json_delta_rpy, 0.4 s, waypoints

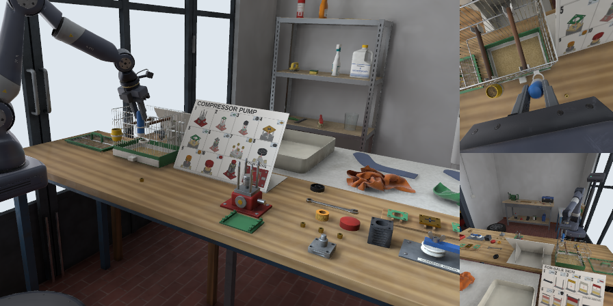R 499 -195 1038, 34 0 -94, 0 -100 0, 27. Base. Camera -559 -1224 1362, 82 48 -30, 52 -85 4

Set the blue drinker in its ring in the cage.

{"arm": {"position": {"x": 5.9, "y": -0.7, "z": -2.8}, "rotation": {"roll": 0.1, "pitch": -0.1, "yaw": 0.0}, "grip": 0.20}, "base": {"forward": 0.0, "left": 0.1, "turn_left": 0.0}}
